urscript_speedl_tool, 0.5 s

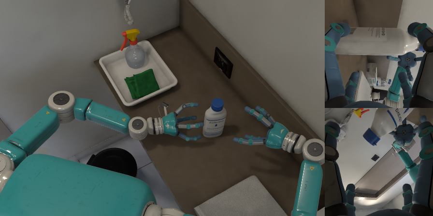R 247 935 564, -79 19 59, -60 0 -80, 126, tips 0 -73 123, 72 0 123, 0 72 123, -72 0 123. L 93 1039 643, 99 3 15, -8 -70 71, 104, tips 0 59 123, 58 0 124, 0 -58 124, -58 0 124. Camera 1140, -3 83 56, 100 3 0

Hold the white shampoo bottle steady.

speedl(in_tool([0.000, 0.000, 0.000, 0.00, 0.00, 0.00]), a=5) # right
rq_move(0) # right
set_thumb([0.000, 0.000, 0.000]) # right
set_index([0.000, 0.000, 0.000]) # right
set_middle([0.000, 0.000, 0.000]) # right
set_ring([0.000, 0.000, 0.000]) # right
speedl(in_tool([0.000, -0.002, 0.111, 0.00, 0.01, 0.00]), a=5) # left
rq_move(88) # left
set_thumb([0.000, -0.010, 0.001]) # left
set_index([-0.012, 0.000, 0.001]) # left
set_middle([0.000, 0.012, 0.001]) # left
set_ring([0.012, 0.000, 0.001]) # left
